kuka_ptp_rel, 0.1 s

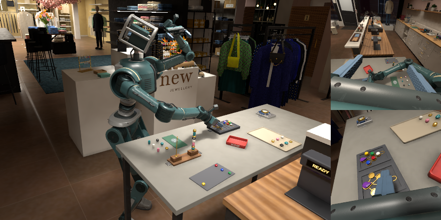R joints 73 26 -96 89 -152 31 57, 597 22 44, 65 53 -54, 63 -78 0, 0. L joints 107 40 -24 123 -84 90 38, 291 90 565, 61 -74 -29, -79 -60 -13, 110. Torso joints 425. Base. Camera 628 -1444 697, -25 90 -37, 96 28 3

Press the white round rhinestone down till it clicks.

; hold
